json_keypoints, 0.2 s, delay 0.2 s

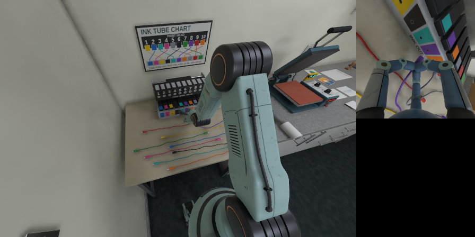R 554 -19 895, 69 -2 -72, 33 -88 34, 1, tips 0 -9 133, 5 3 131, -8 7 134. Base. Head -14 52. Camera 43 191 1556, 60 -15 -78, -25 -97 0
{"arm": {"points": [471.4, -16.4, 981.9, 550.7, -9.6, 891.4, 557.5, -27.8, 898.4], "thumb": [0.0, -9.1, 133.0], "index": [4.9, 3.0, 130.7], "middle": [-7.7, 6.6, 133.6]}, "base": [0.0, 0.0, 0.000], "head": [-0.251, 0.899]}

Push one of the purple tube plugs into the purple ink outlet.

{"arm": {"points": [479.4, -15.9, 979.2, 559.0, -10.7, 888.9, 565.3, -28.4, 895.7], "thumb": [0.0, -0.1, 126.9], "index": [-3.1, -2.0, 124.5], "middle": [3.2, -1.4, 124.5]}}
